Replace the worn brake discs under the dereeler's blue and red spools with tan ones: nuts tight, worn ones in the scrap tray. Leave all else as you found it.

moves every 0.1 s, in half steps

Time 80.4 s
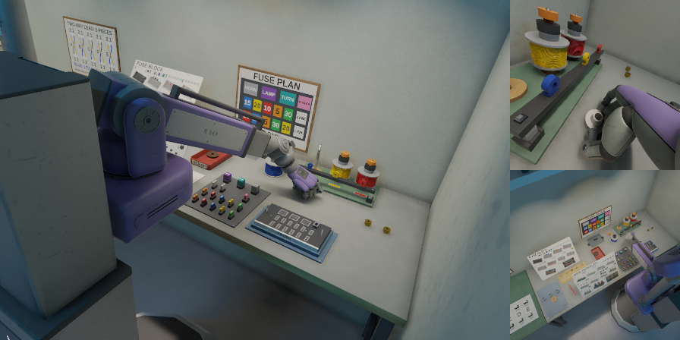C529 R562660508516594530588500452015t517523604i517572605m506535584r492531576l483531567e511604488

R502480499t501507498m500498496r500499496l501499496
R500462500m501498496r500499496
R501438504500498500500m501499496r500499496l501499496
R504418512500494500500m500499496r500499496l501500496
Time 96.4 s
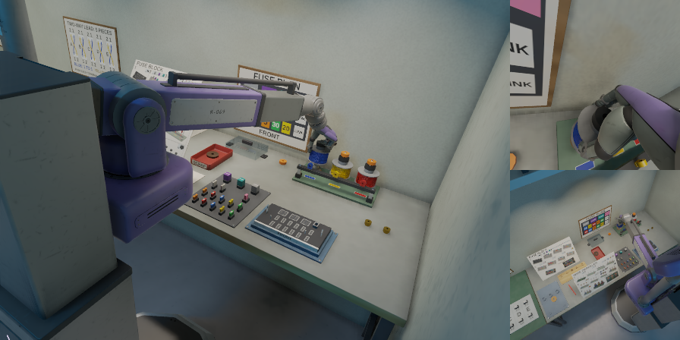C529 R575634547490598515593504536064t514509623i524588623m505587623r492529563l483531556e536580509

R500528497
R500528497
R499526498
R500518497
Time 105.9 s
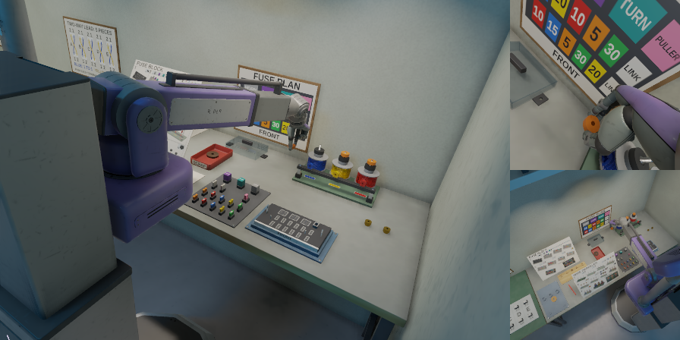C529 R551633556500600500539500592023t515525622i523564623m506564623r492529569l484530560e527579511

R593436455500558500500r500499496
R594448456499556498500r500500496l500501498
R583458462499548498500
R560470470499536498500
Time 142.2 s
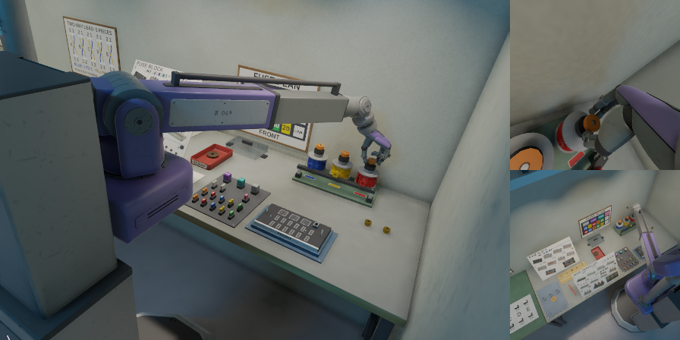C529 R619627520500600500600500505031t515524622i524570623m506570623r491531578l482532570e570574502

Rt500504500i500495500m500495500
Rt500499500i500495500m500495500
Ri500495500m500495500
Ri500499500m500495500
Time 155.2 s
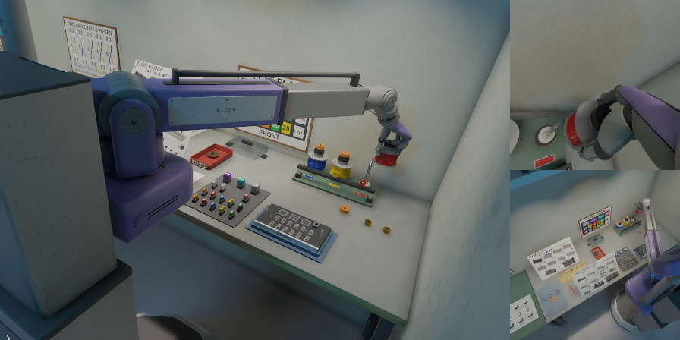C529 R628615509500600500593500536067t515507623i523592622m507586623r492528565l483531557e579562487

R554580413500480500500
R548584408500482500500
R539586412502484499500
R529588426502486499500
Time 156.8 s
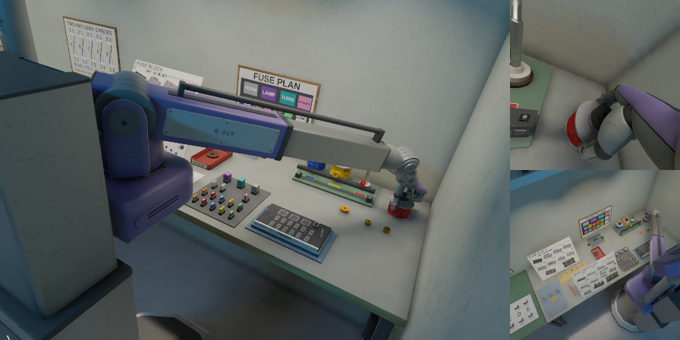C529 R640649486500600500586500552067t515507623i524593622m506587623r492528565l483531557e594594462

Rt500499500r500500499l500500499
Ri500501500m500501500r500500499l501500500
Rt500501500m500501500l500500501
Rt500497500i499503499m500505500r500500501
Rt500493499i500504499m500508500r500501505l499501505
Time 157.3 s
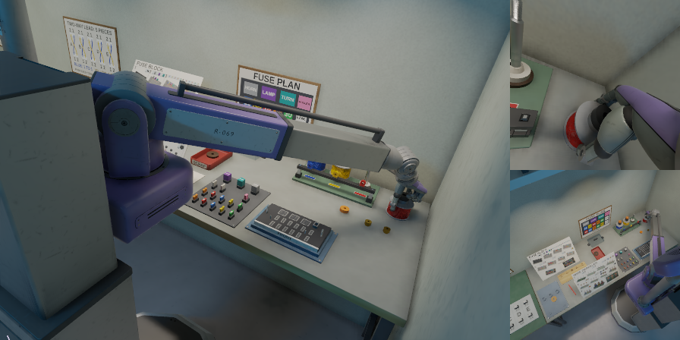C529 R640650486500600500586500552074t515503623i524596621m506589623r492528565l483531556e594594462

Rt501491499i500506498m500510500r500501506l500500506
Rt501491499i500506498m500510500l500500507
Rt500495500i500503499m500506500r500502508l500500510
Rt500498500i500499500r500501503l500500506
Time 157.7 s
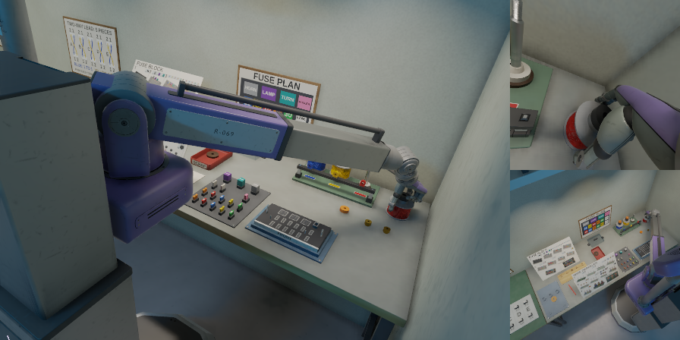C529 R640649486500600500586500552093t515493622i523603619m506601623r492529572l482531564e594594462

R500490500r500501503l500501505
R500476500r499501503
R497456500l500501502
R497440500l500501502
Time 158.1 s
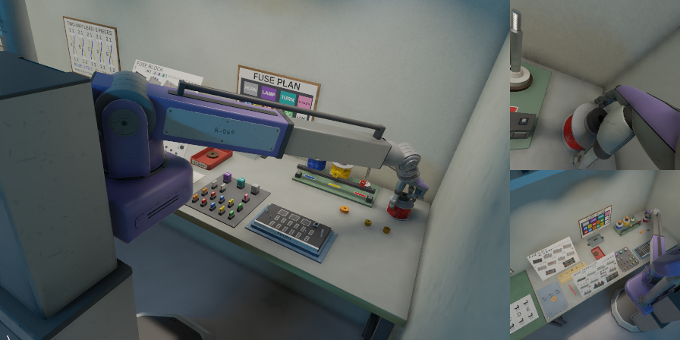C529 R640645486500600500586500552092t515493622i524601620m506601623r491531578l482532569e594590462

R499440498
R499450498
R500468500
R498486501
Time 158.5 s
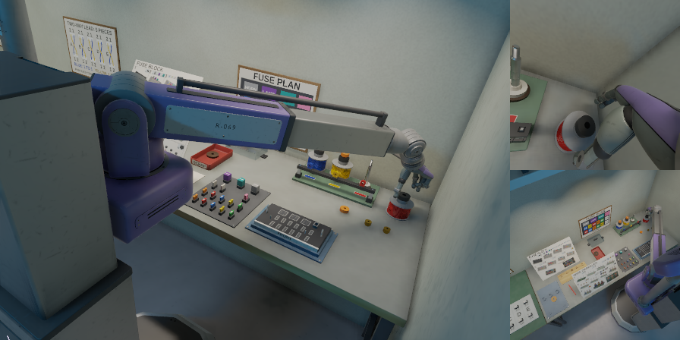C529 R640635486500600500586500552092t515493622i524601620m506601623r491531579l482533570e594581462

hold
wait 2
Rm500499500
Rt500499500i498501500m499486500
Rt500498500i495502499m498463493
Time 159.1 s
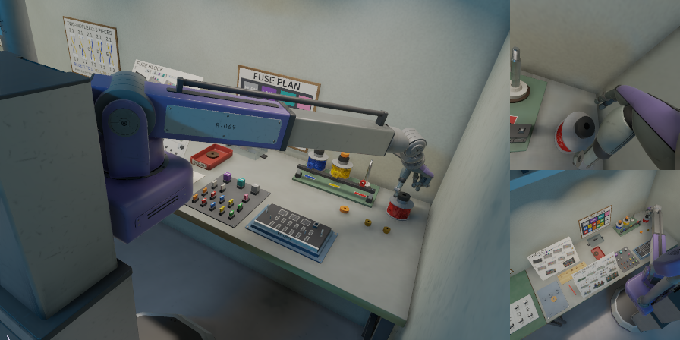C529 R640635486500600500586500552089t515493622i523601620m506594623r491531579l482533570e594581462

Rt500497500i493502499m499449480
Ri494502499m500452470
Ri498501500m499472475
Ri498501499m500488486
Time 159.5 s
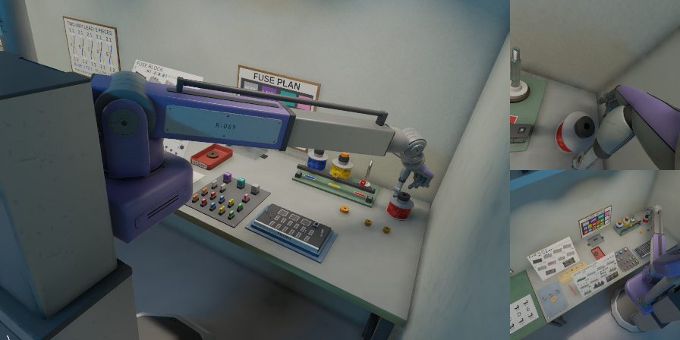C529 R640635486500600500586500552066t515490622i517603619m505540595r491531579l482533570e594581462

Ri499500500m501495492
Rm501497493
R495494506503500500500t500504500i499497501m501498495
R485490520507500503500t500507500i499494502
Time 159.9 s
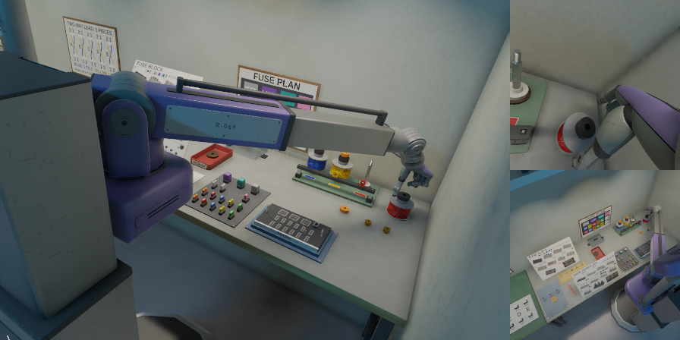C529 R639634487500600501586500552062t515492622i516602619m506537587r491531579l482533570e594581462

R473484541510500508500t500510500i499491503
R462476561514500510500t500510500i499490503
R452470578521500512500t500510496i500490498
R442468589525500514500t500511489i500489491
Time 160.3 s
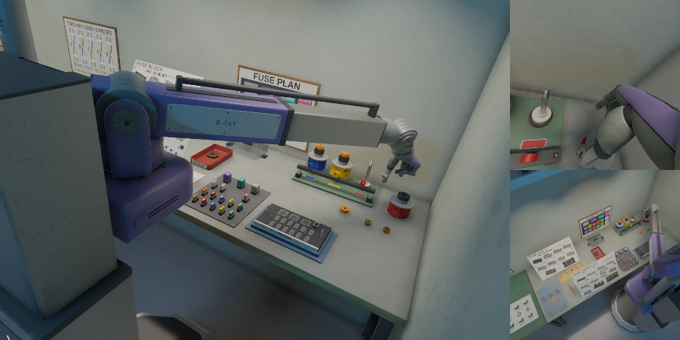C529 R630629501492599513586500552042t515505620i515589621m506536587r491531579l482533570e589578468

R442468592525500514500t500510487i501489485
R448470583521500512500t501509489
R456476567517500510500t501506494
R469482546515500507500t500503498i500498500r500500499
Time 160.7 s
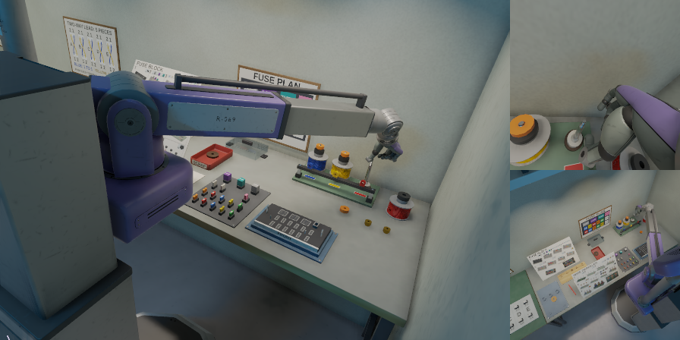C529 R620624518484595526586500551027t516516608i516580607m506536587r491531579l482533570e583575477

R482488527511500505500t500509498i501490498m500499496r501499496l501499498
R492494510t500501499i500499498m500500499r500500499l500500501
hold
Rm500500502
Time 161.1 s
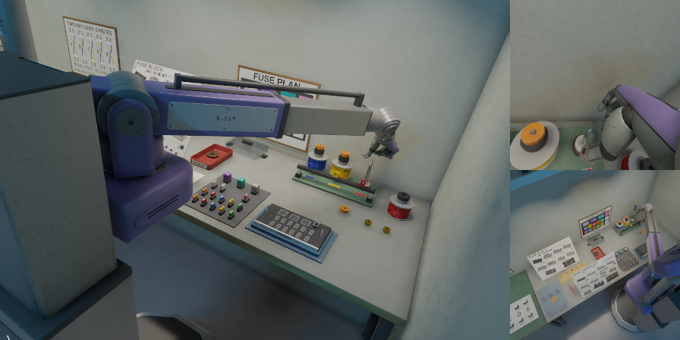C529 R618623521483594530586500551022t516519606i516577606m506536585r491531578l482532570e582575479

Rt500498500
Rm500500501
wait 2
R499518498
R497540500
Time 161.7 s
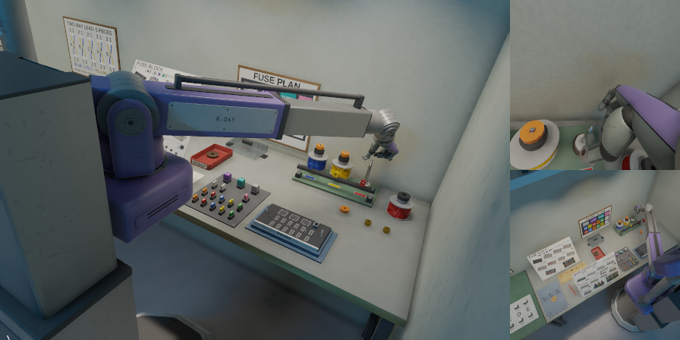C529 R618626521483594530586500551025t516517606i516579605m506536587r491532578l482532570e582576479

R497560500
R497574500
R500582500
R499582498
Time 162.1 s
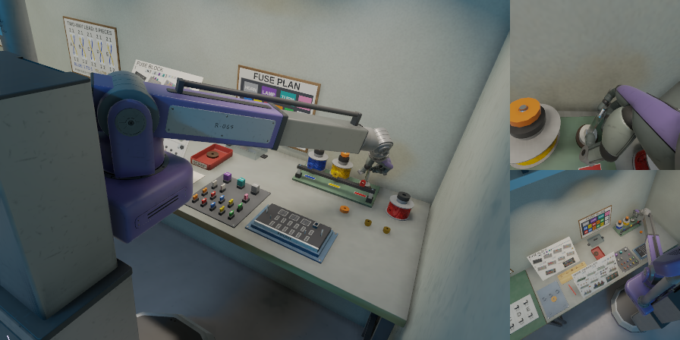C529 R618642521482594530586500552025t516517606i516579605m506536587r491532578l482532570e582589479

R499572498
R499560498
R499542498
R499528498
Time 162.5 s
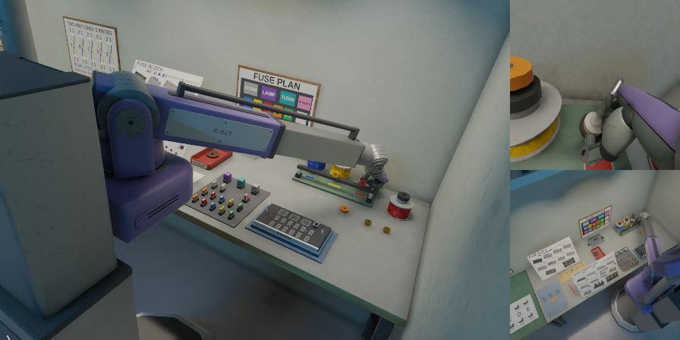C529 R618654521482594530586500551025t516517606i516579605m506536587r491532578l482532570e583601479

R497512500
hold
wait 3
Rt500503499i500497500
Rt501504498i501495500
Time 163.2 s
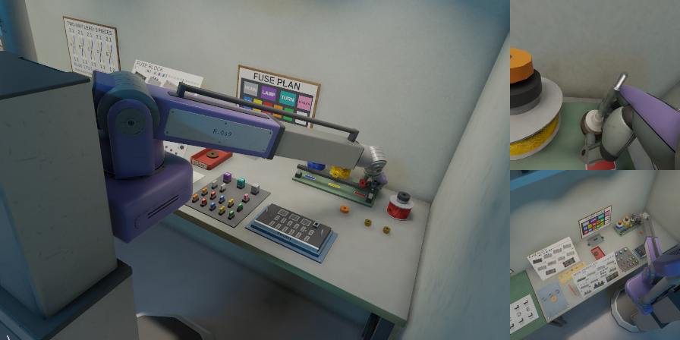C529 R618655521483594530586500551024t516518606i516578605m506536587r491532578l482532570e582603479

Rt501504498i501495500
Rt501504498i501495500
Rt500505499i500495500
Rt500505500i500495500
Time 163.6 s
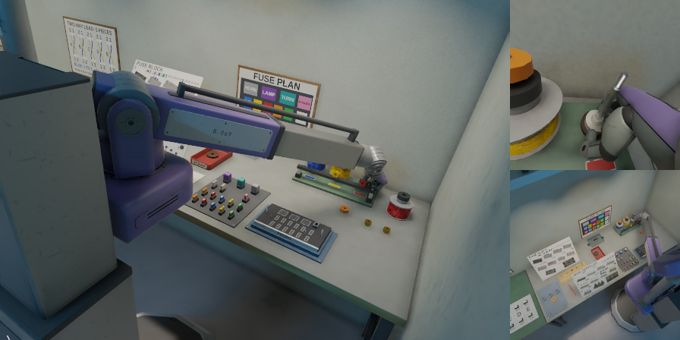C529 R618655521483594530586500551016t517523604i517573606m506536587r491532578l482532570e582603479

Rt500501500i500499499
Rt501503499i501496498m500499498r500499497l501500499
Rt500506498i501493497m500498496r501499496l502499496
Rm500498496
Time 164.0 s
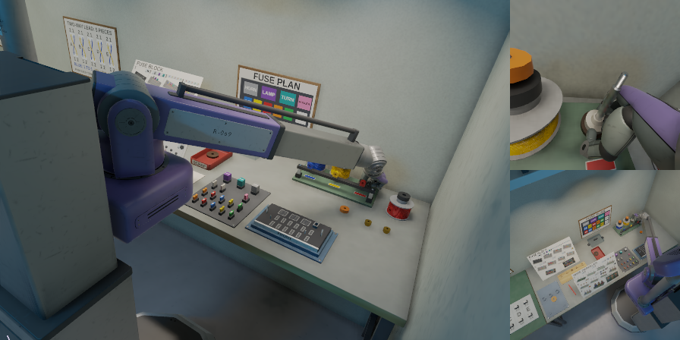C529 R618655521483594530586500551015t517523604i517572605m507535585r491531577l482532568e582603479

R499486498t500507498i501493498m500498496r500499496l502499496
R499468498m500498496r500499496l501499496
R500450500m500498496r500499496
R500440500m500499496r500499496l501499496
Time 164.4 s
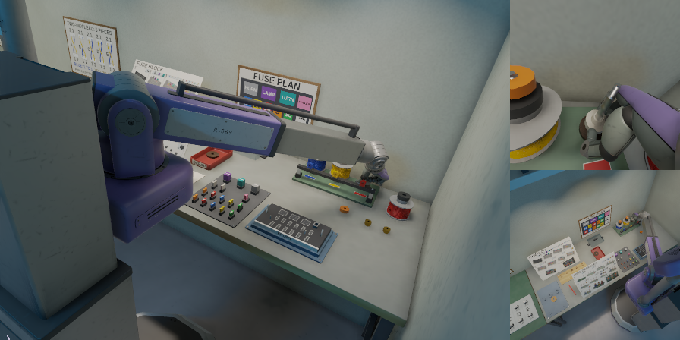C529 R618650521483594530586500551013t517524605i517571605m507533580r492530572l483531563e582598479

R499436498m500499496r500499496l501500496
R499432498m500499496r500499496
R499434498m500499496r500499496l500500498
R499434498m500499496r500499496l500500498
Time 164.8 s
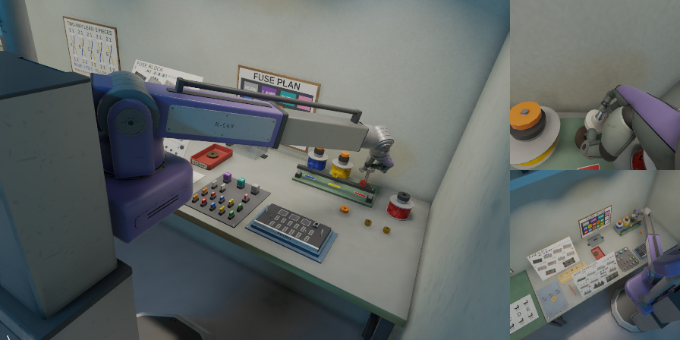C529 R618636521483594530586500551013t517524605i517571605m507532575r492529568l484530559e582586479

R500434500
R500432500m500500497r500500497l500501499
R487432492500506500500
R465438481500518500500
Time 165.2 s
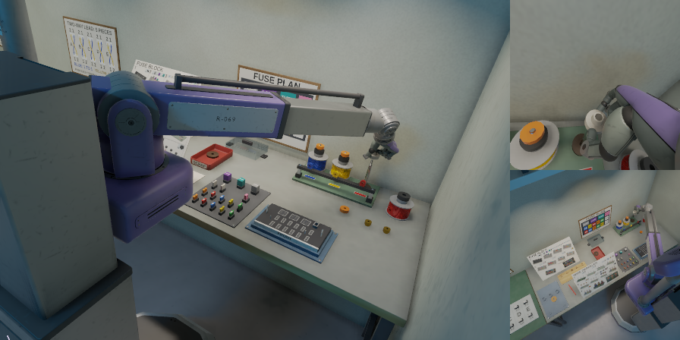C529 R618622520483594530587500550012t517524605i517571605m507531572r492528565l483531557e580574479

R437466469500534500500m500501498r500501497
R412516454500546500500
R396554446500554500500
R395568444500556500500
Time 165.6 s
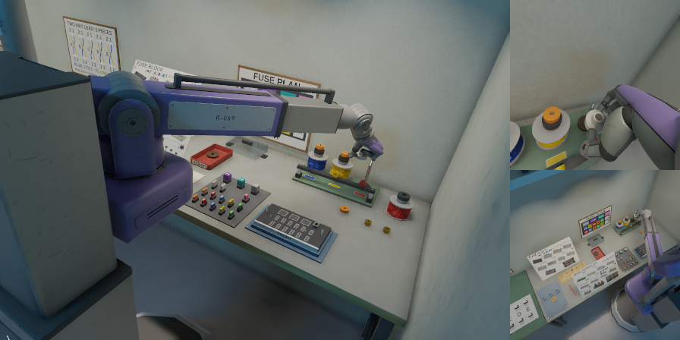C529 R601624511493594534598500520013t517524605i517571605m507532570r492529564l483531557e556575475

R400574448498554501500
R405586451498552501500
R421594460498542501500
R443602471498530501500
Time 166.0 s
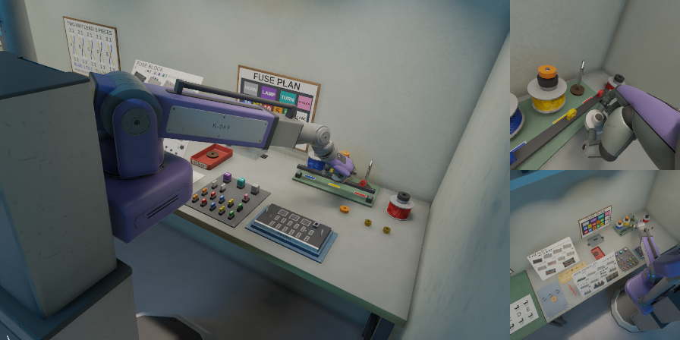C529 R582641501505594535599500484013t517524605i517571605m507532570r492529564l483531557e531589473

R466596482498518501500
R484576491497508500500
R495552496
R499534498
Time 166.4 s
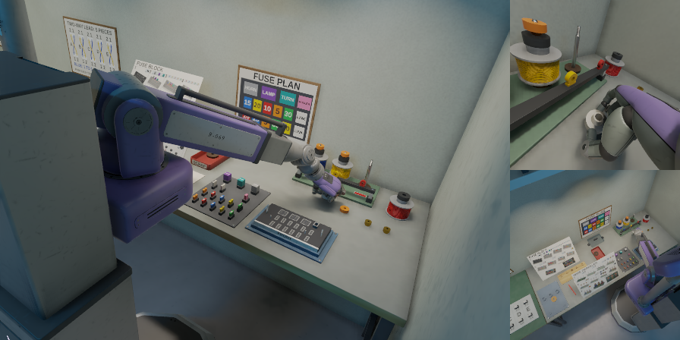C529 R578658499509594533597500476013t517524605i517571605m507532570r492529564l483531557e526602474

R499518498
R499508498
hold
hold
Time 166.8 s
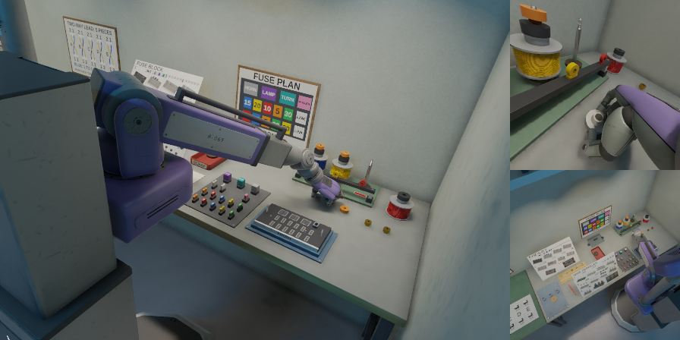C529 R578660499508594533597500476013t517524605i517571605m507532570r492529564l483531557e526604474

hold
Rt500504499i501497499r500500499
Rt499500500i499500500r500500501l499500500
Rt500499500i500501500r499500500l499500500
Rr500500499l501500500
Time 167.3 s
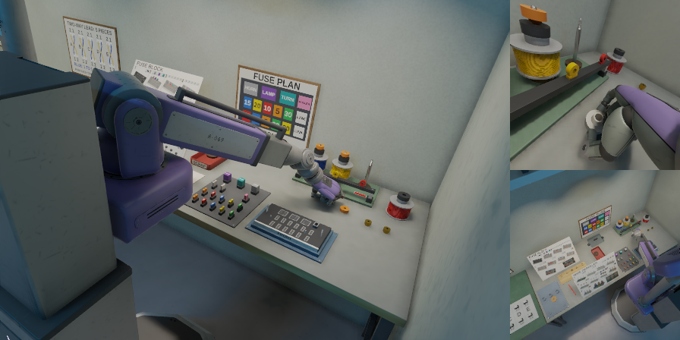C529 R578660499508594533597500476014t517523605i517573605m507532570r492529564l482531557e526604474

Rt500499500i500501499r500500499l501500500
Rt500498501i500501500
Rt499495502i499505500m500500501r500500501l500500501
Rt498492503i498508503m500501508r499501505l500499505
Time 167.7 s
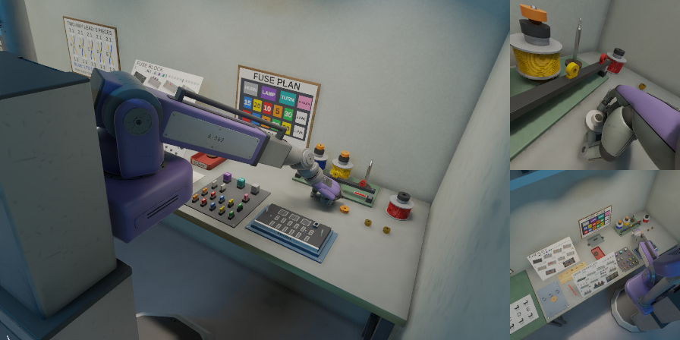C529 R578660499508594533597500476020t516519606i516576605m507532570r492529565l483531557e526604474

Rt498491505i498508506m500501511r499501506l500500509
Rt499494503m500503513l500501510
Rt499495503r500500506
Rt499495502i500503502m500503506r500500505
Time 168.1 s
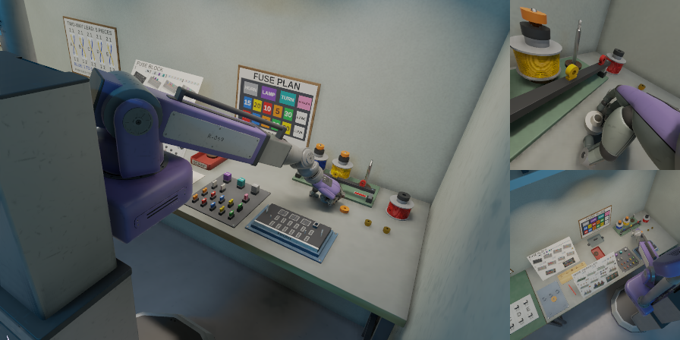C529 R578659499509594533597500476029t516514609i515581610m507535584r492530573l482531566e526604474

R500502500r500500505
Ri500504501r500501503l500501502
R500492500t499496501l500501502
R500476500r500501501l500500503
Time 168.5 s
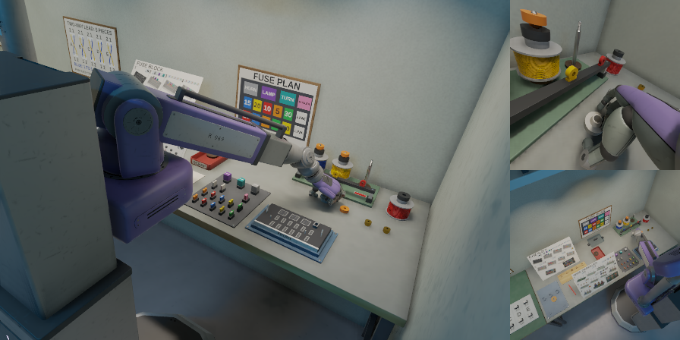C529 R578658499508594533597500476035t515510611i515584612m507536586r492531577l482532569e526603474

R504448502t500499500i500500499m500500501
R511420505502494499500t500502499
R529408514500484500500i500499499
R557408529500468500500i500499500
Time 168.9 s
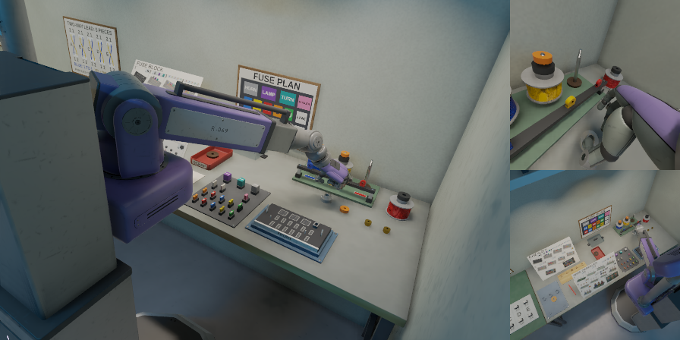C529 R582642501506594533599500484033t515511610i515584611m507536587r492531578l482532570e529591473

R580414542501456502500
R595422549503448500500
R601428551502446499500
R601430551502444499500
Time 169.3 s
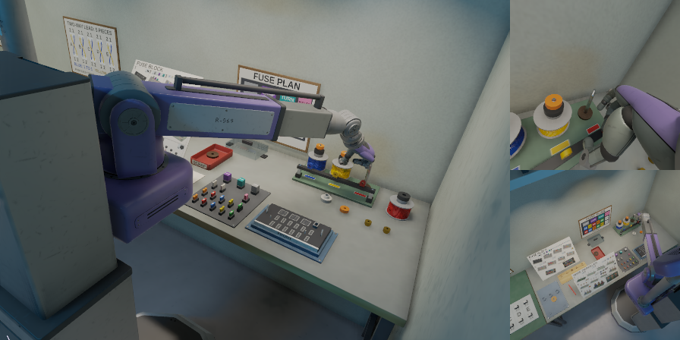C529 R602626512492594533598501521033t515512610i515583611m507536587r492531578l482532570e553578475

R596438547502446499500
R587454544502452499500
R566482532503464500500
R534514518503482500500
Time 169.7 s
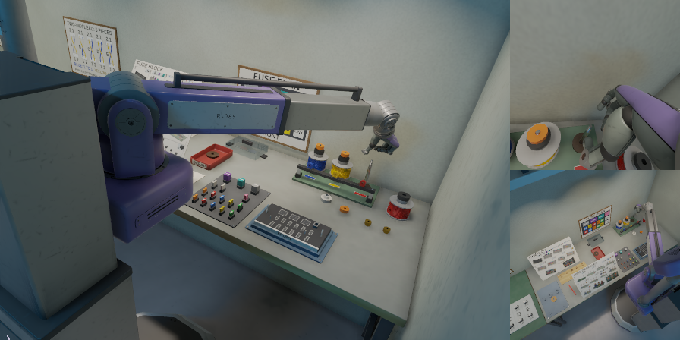C529 R618619520482594529587501550033t515512610i515583611m507536587r492531578l482532570e579570478

R512524506502494499500
R501514502
hold
hold
hold
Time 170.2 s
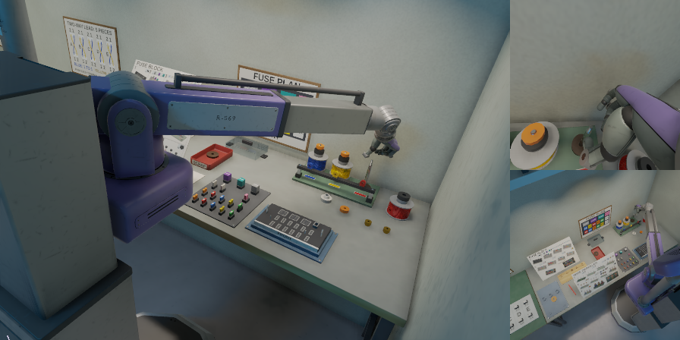C529 R618622520483594529586500551033t515512610i515583611m507536587r492531578l482532570e582573479

hold
R499514498
R499534498
R499552498
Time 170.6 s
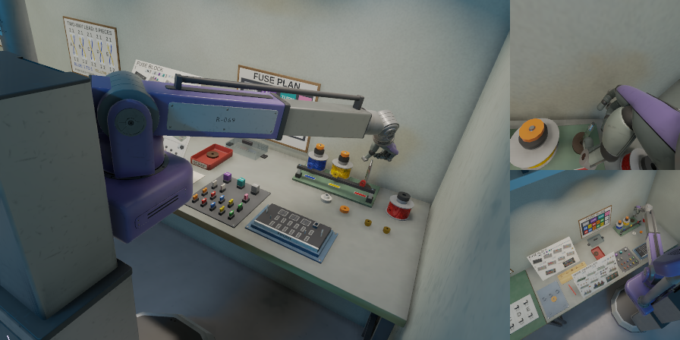C529 R618627520483594529586500551033t515512610i515583611m507536587r492531578l482532570e582577479

R499562498
R497570500
R498572501
R500572500
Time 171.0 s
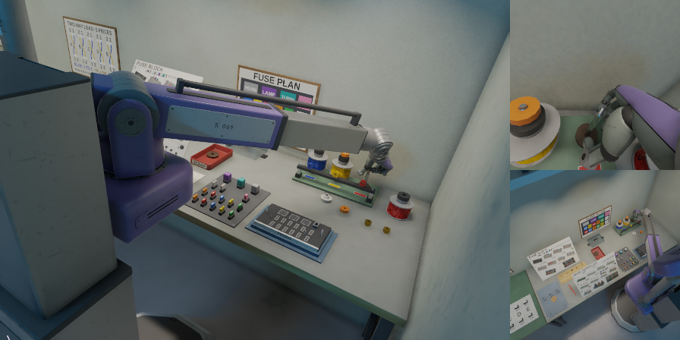C529 R618642520482594529586500551033t515512610i515583611m507536587r492531578l482532570e582589479

R499570498
R499560498
R497546500
R499534498
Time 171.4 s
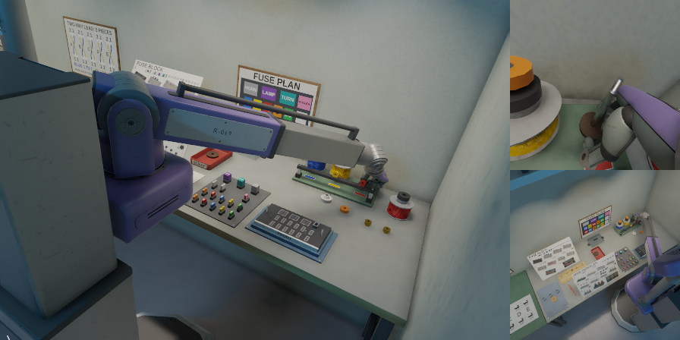C529 R618654520483594529586500551033t515512610i515583611m507536587r492531578l482532570e582601479

R499520498
R499508498
hold
hold
R497504500t501505497i501497495
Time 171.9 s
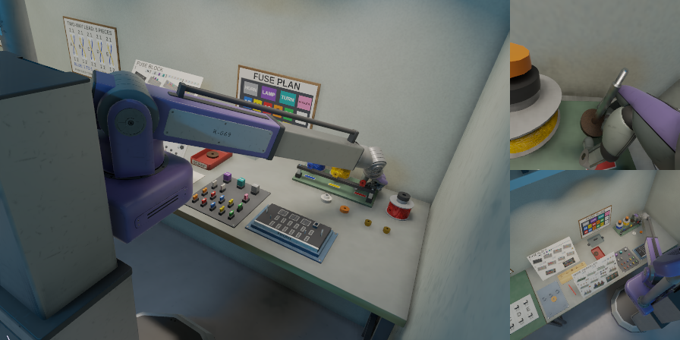C529 R618656520483594529586500551032t515512610i515583611m507536587r492531578l482532570e582604479

R498508501t501506496i501495494
R498510501t501506497i501495495
R498508501t500505498i500495498
Rt500501500i500499500
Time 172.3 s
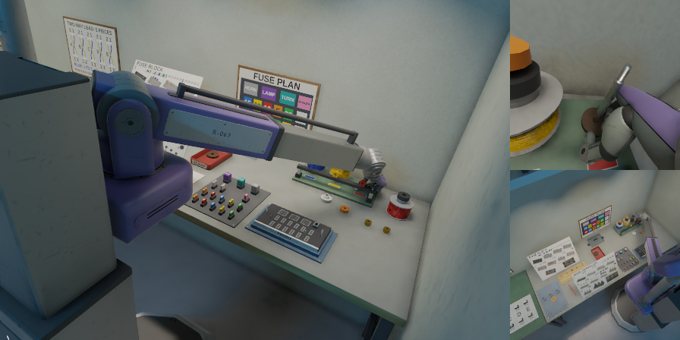C529 R618657520483594529586500551024t517519606i516579605m507536587r492531578l482532570e582605479

Rt500506499i501493498m500499498r500500498l501500499
Rt500511498i502487496m500498496r500499496l501499497
R498504501t501516496i503483494m500498496l502499496
R498500501m500498496r500499496l502499496
R498496501t501517495i503483494m500498496r500499496l502500496
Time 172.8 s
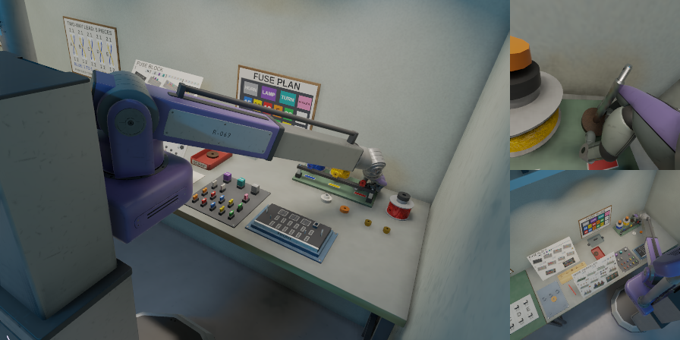C529 R618657520483594529586500551021t517519606i517577605m507534583r492530575l483531566e582605479

R498494501i502484495m500498496r500499496l501499496
R497492500t501517494m500499496r500499496l501499496
R500488500i502485495m500499496r500499496l501499496
R500482500i503484494m500499496r500499496
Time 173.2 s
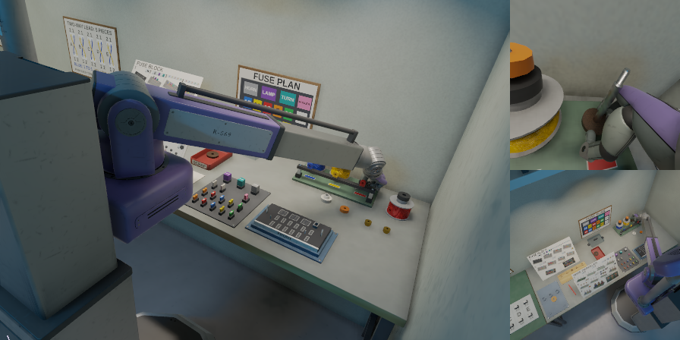C529 R618656521483594529586500551018t517521606i517575605m507532578r492529570l484530561e582603479

R500468500m500499496r500499496
R500454500m500499496r500499496l500501499
R498442501
R498436501
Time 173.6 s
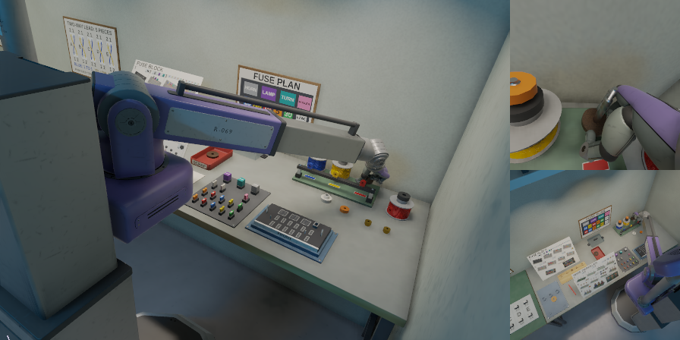C529 R618648520483594529586500551017t517521606i517575605m507531573r492528567l484530558e582596479

R498434501m500501498r499500497l500501499
R498434501
R500432500
R500430500m500501498r500501498
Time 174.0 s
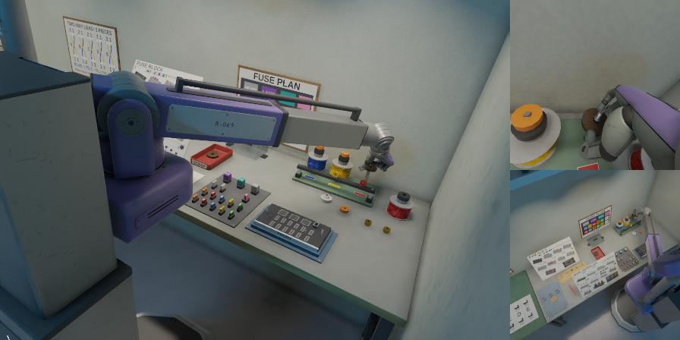C529 R618634521483594529586500551017t517521606i517575605m507532571r492528565l483531557e581584479

R500432500
R496432501500498500500t500513495i502486494r500501498
R484426501500496500500t499508497i501490496l501500500
R465422505501492502500t499506498i500492497
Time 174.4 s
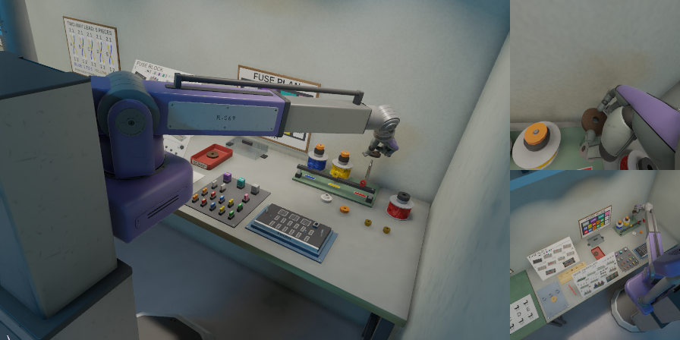C529 R617619521483594529586500552018t517521606i517575605m507533570r492529564l483531557e580571479

R426452513501482502500i501492497
R399486519501476502500t500508498i502491497
R425502515501482502500t501510498i502489496
R472502505t501512497i502488495l500500501
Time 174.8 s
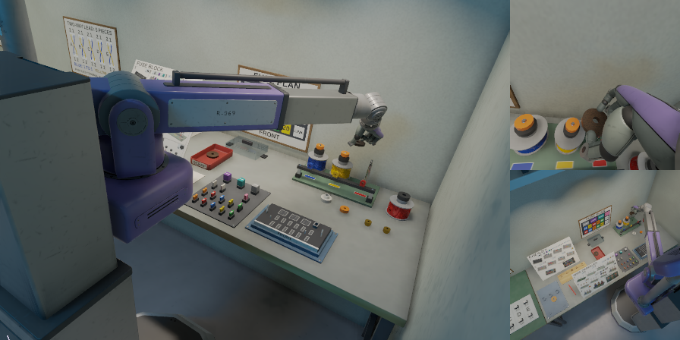C529 R601614524479594527578500562018t517521606i517575605m507533570r492529564l483531556e569567480

R497500500t501513496i502486494
Rt500515496i502485494
R490500500500498500500t501516495i503484493
R446512511500488500500
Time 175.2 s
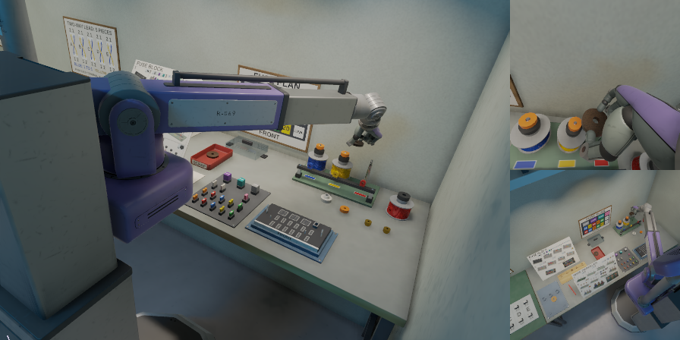C529 R600614524478594527578500563018t517521606i517575605m507533570r492529564l483531556e569567480

R399524519500476500500
R373528525501470502500
R371528524501468502500
R371528524501468502500
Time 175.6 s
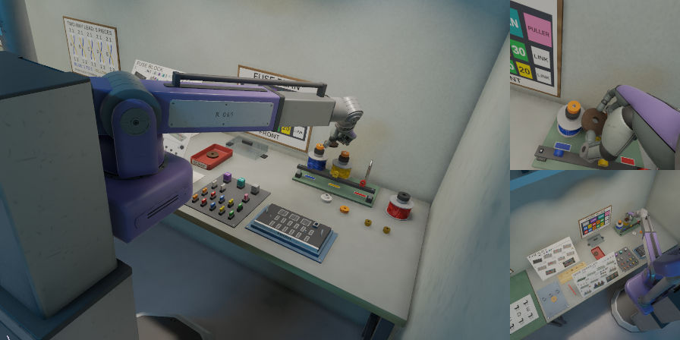C529 R576620529473594522564500577018t517521606i518575605m507533570r492529564l483531556e553572482

R371530524500470503500
R369530525500470503500
R371530524501468504500
R371528524502468503500
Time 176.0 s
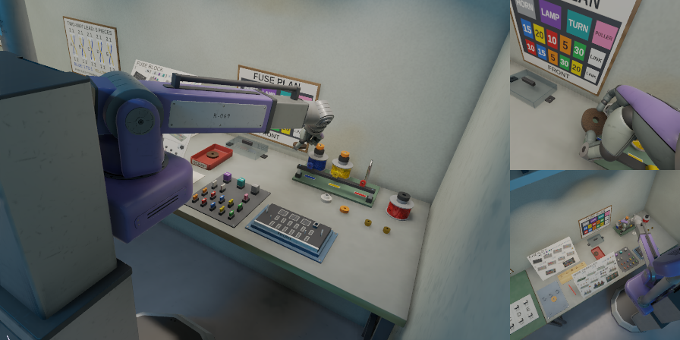C529 R552626534468593516548501588018t517521606i518575605m507533570r492529564l483531556e535577486

R372528526502468503500
R370528527501468502500
R372530526500468503500
R371530524500470503500
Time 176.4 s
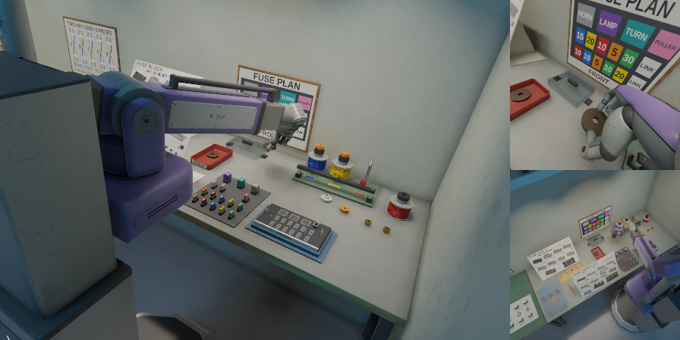C529 R521633539464593508524501597018t517521606i518575605m507533570r492529564l483531556e518582491

R371530524502470503500
R371528524502468503500
R372528526500468503500
R370530527500470503500
